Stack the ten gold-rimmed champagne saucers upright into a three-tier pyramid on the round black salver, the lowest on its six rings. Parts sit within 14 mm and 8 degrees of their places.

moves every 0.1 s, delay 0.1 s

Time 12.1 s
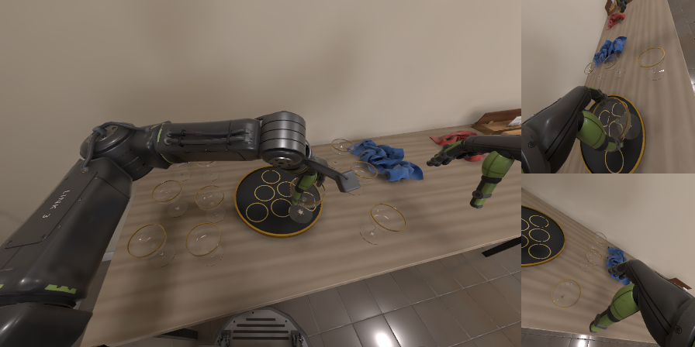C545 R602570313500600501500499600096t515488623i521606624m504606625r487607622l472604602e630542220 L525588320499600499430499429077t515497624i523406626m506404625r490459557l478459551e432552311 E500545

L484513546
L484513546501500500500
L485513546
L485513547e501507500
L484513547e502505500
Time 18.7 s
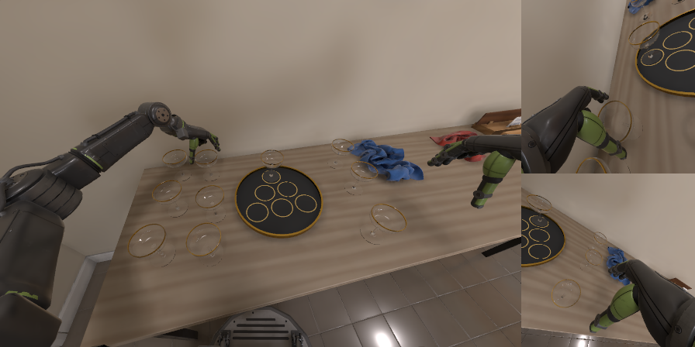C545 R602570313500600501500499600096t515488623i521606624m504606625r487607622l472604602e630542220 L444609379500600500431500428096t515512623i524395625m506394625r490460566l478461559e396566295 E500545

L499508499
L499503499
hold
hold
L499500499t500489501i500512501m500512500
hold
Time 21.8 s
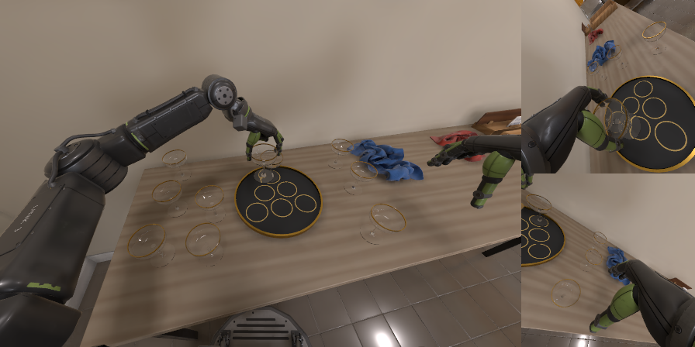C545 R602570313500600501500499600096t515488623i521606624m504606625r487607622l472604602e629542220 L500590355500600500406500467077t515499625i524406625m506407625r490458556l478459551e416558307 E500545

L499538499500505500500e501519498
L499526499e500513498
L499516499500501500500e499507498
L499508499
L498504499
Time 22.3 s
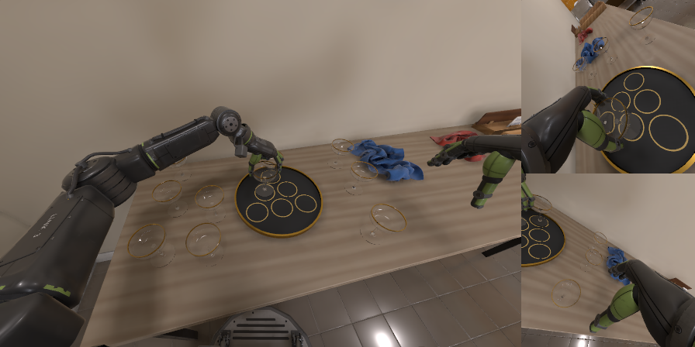C545 R602570313500600501500499600096t515488623i521606624m504606625r487607622l472604602e630542220 L501607354500600500404499473077t515499625i524406625m506407625r490458556l478459551e417568306 E500545

hold
hold
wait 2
L500502500
L500505500
L499506499
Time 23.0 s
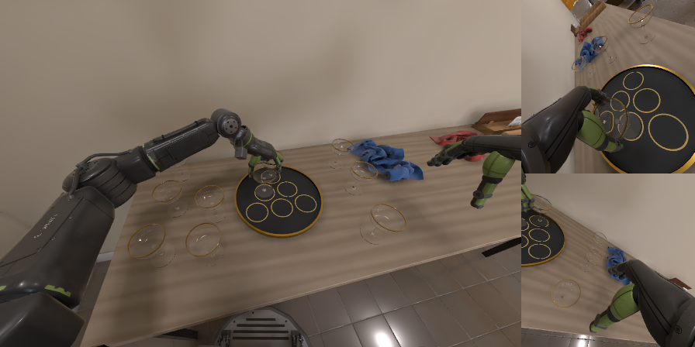C545 R602570313500600501500499600096t515488623i521606624m504606625r487607622l472604602e630542220 L501608355500600500404500473077t515499625i524406625m506407625r490458556l478459551e417569306 E500545

L499505499
L499504499
L499502499
L499500499
hold
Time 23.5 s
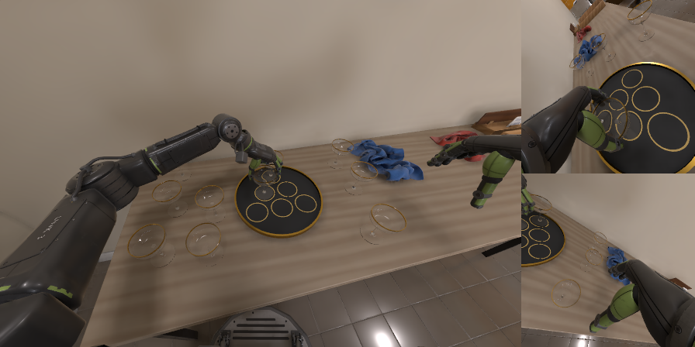C545 R602570313500600501500499600096t515488623i521606624m504606625r487607622l472604602e630542220 L501611355500600500404500473077t515499625i524406625m506407625r490458556l478459551e417570306 E500545

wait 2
Lt500492501i499505501m501504500
Lt500497500i500502500m500501500
Lt500501500i500499500m500499500
L499497499t500503500i500497500m500497500
L499492499t500505500i500495500m500495500
L498485499t500511498i500492500m500489500r500500503l500500503
L491477497500499499500t500509499i500495500r500501504l500501503
L481474495500498499500i500495499r500502507l501502506
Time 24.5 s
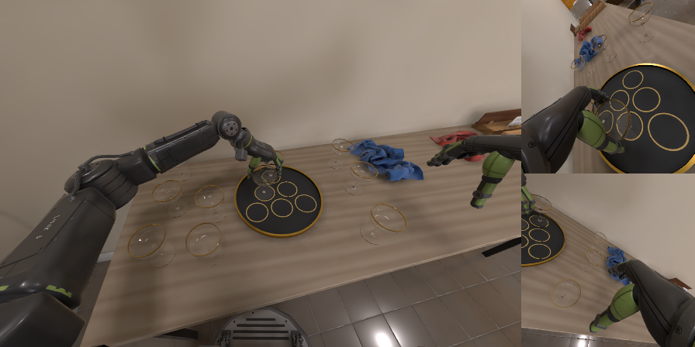C545 R602570313500600501500499600096t515488623i521606624m504606625r487607622l472604602e630542220 L501608355500600500404500473091t515506624i524400625m506400625r490458557l478459551e417569306 E500545

L466479492500496500500r500501504l501501504
L455487489500495500500r500499503l500500503
L450494488500494500500r500500502l500500502e459497478
L450499488500494500500r500500502e460497475
L450501489500493500500
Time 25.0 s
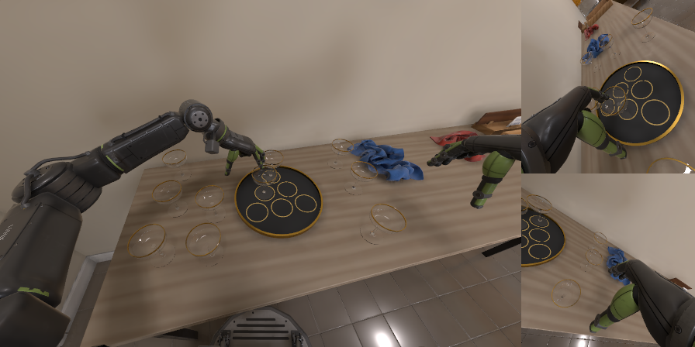C545 R602570313500600501500499600096t515488623i521606624m504606625r487607622l472604602e630542220 L482600350500600500406500465096t515512623i524396625m506394625r490459563l478460558e401566298 E500545

L450502488499493500500r500500501l501500501
L451501488499493500500r500501501
L450502488500493500500
L449502488500493500500r500501501
L449502488500493500500
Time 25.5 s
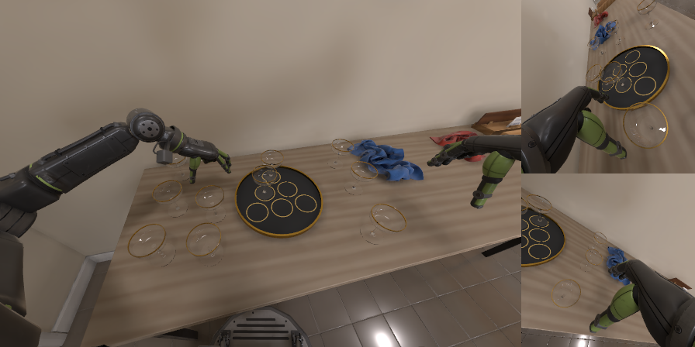C545 R603570313500600501500499600096t515488623i521606624m504606625r487607622l472604602e630542220 L455601344501600500412501453096t515512623i524396625m506394625r490460565l479461559e382566282 E500545

L451502489500493500500
L453503489499494501500
L459503490499496501500e485490472
L466503492500497500500e489492477
L476502495500498500500
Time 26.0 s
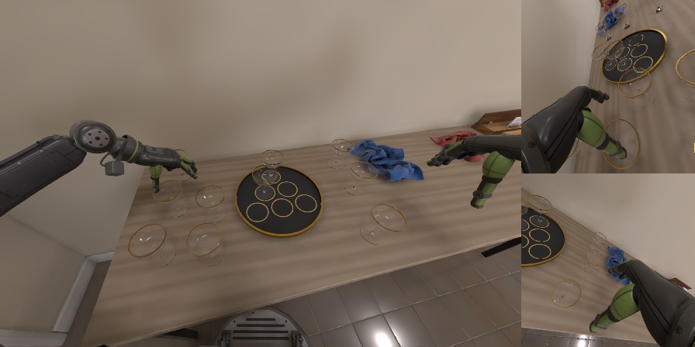C545 R603570313500600501500499600096t515488623i521606624m504606625r487607622l472604602e630542220 L430603339500600500418500443096t515512623i524396625m506394625r490460566l479460559e371563264 E500545

L486502496
L492502498
L496502499
hold
hold
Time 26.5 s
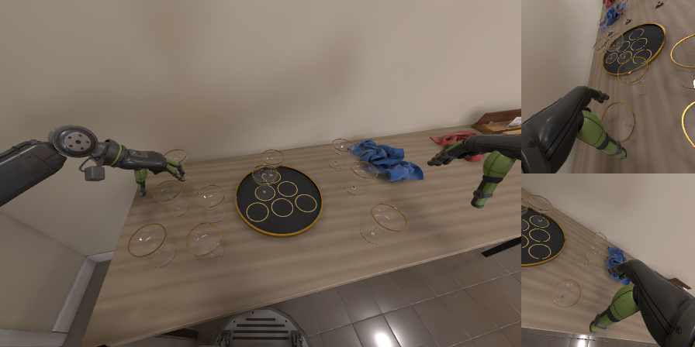C545 R603570313500600501500499600096t515488623i521606624m504606625r487607622l472604602e630542220 L422604337500600500419500442096t515512623i524396625m506394625r490460566l479460559e368562258 E500545

hold
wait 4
L500505500
L501510500
L501514500
L500515500
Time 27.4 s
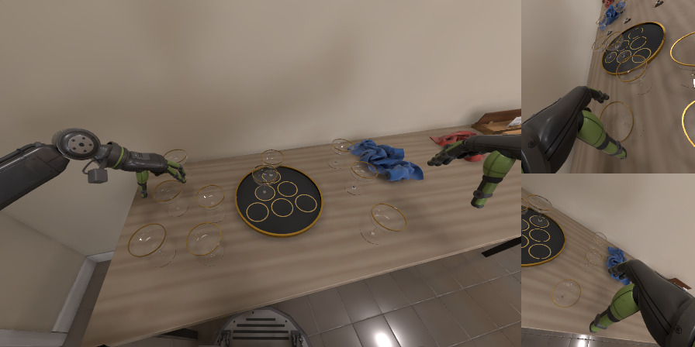C545 R603570313500600501500499600096t515488623i521606624m504606625r487607622l472604602e630542220 L423606337500600499419500442096t515512623i524396625m506394625r490460566l479460559e368562258 E500545

L499513500
L499508500
L500504500
hold
hold
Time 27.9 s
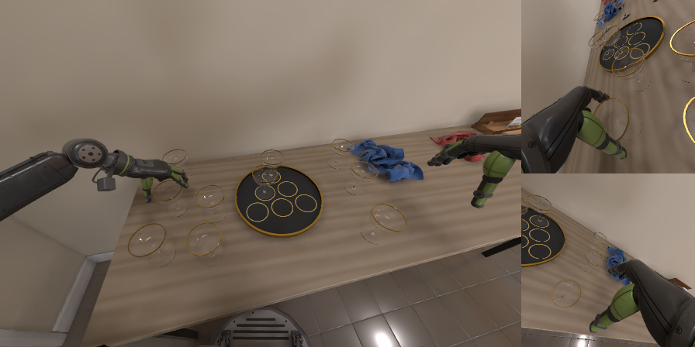C545 R603570313500600501500499600096t515488623i521606624m504606625r487607622l472604602e630542220 L423612337500600500419500442096t515512623i524396625m506394625r490460566l479460559e369564258 E500545

hold
Lt500484501i500511500m500512500
L500500499
Lt500487501i500511500m500512500
Lt500501500i500498500m501502500
Lt500495501i500501501m500501500r500500499
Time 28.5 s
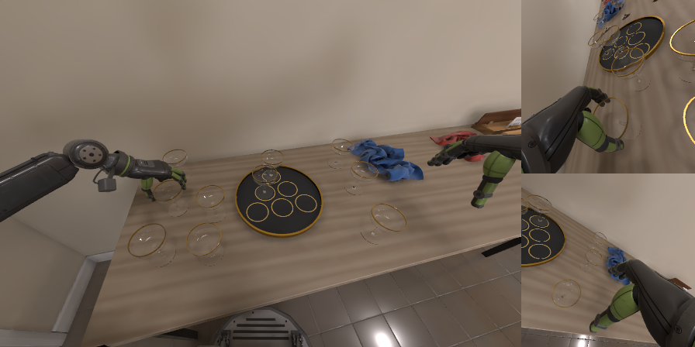C545 R603570313500600501500499600096t515488623i521606624m504606625r487607622l472604602e630542220 L423612337500600500419500442079t515500624i524407625m506405625r490460566l479460559e369564258 E500545

Lt500488501i500504501m500503500r500500497l500500498
L499500500t500484501i499506501m500506500
L500499500r500500497l501500497
L500494500t501486500i499507500m500508500r500500497
L501486500500499500500t501487500l501499498
L502474500r500500497l500500498
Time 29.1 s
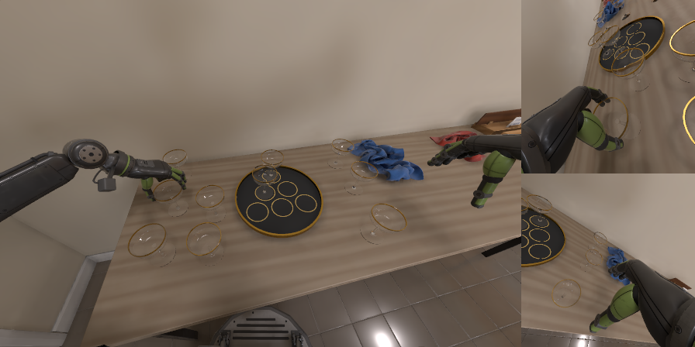C545 R603570313500600501500499600096t515488623i521606624m504606625r487607622l472604602e630542220 L423612337500600500419500442077t515497625i523406626m506405625r490460562l479460556e369564258 E500545

L505463500500498500500l500500498
L512454502500497500500i500506501r500499497l500500498
L518451504500496500500
L527454506500496500500r500499498l500499498e509489523
L535458508500496500500
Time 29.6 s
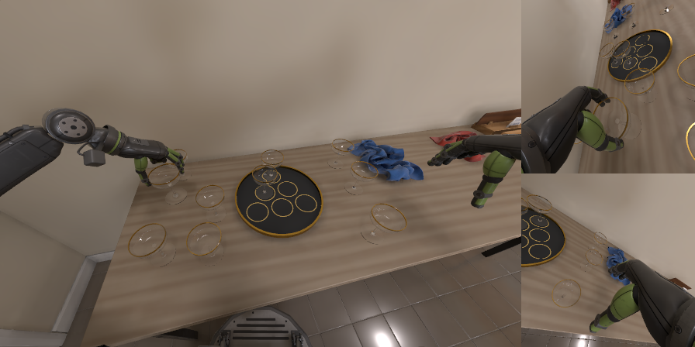C545 R603570313500600501500499600096t515488623i521606624m504606625r487607622l472604602e630542221 L428592338500600500421500438077t515497625i524406626m506406625r490460558l479460553e370560263 E500545

L542467509500495500500
L547475510500495500500r500499499l500499499
L551483510500495499500
L552490511501495499500
L553494511501495500500r499498499e529491532
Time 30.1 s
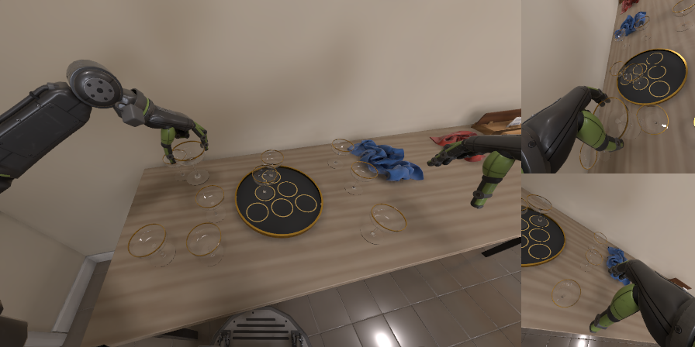C545 R603570313500600501500499600096t515488623i521606624m504606625r487607622l472604602e630542220 L451576343500600499427499431077t515497625i524406626m506406625r490459557l478458551e380555281 E500545

L552497511500495500500
L552498511500495499500
L553499510501495499500
L553498510501495500500
L553498510501495500500
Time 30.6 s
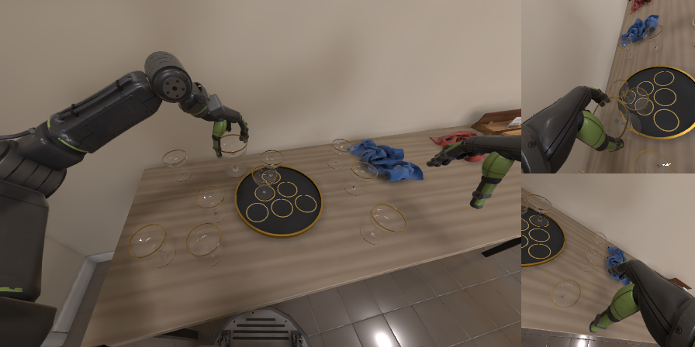C545 R602570313500600501500499600096t515488623i521606624m504606625r487607622l472604602e630542220 L480576350500600499434499425077t515497625i524406626m506406625r489457556l478458551e400552299 E500545

L551498510501495500500e547490520
L551498510501495499500e547488516
L551498511501495499500
L551500510500495499500
L544513509500495500500
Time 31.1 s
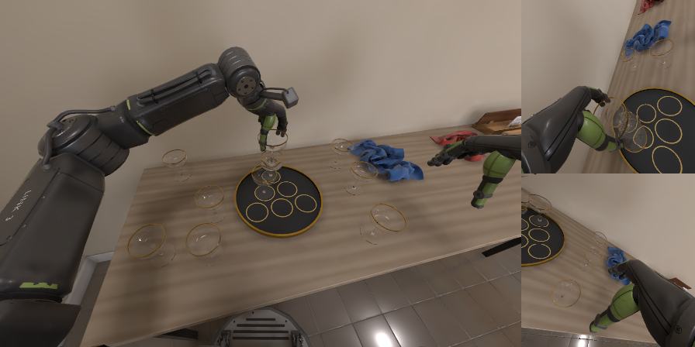C545 R602570313500600501500499600096t515488623i521606624m504606625r487607622l472604602e630542220 L509575357500600500442500419077t515497625i524406626m506406625r489457556l478458551e426547309 E500545

L534528507501495500500
L518542504501496499500
L505549501501496499500
L499546499e499523500
L498539498500498500500e499519499
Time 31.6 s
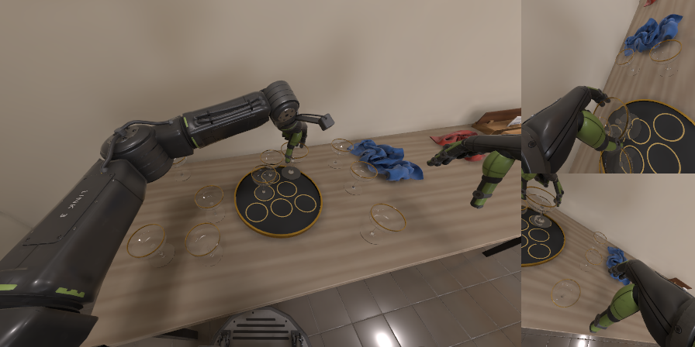C545 R602570313500600501500499600096t515488623i521606624m504606625r487607622l472604602e629542220 L524592360500600500449500414077t516497625i524406626m506406625r489457556l478458551e440555311 E500545

L499528499500498500500e501514499
L500518499
L499509499
L498504499
L498500499
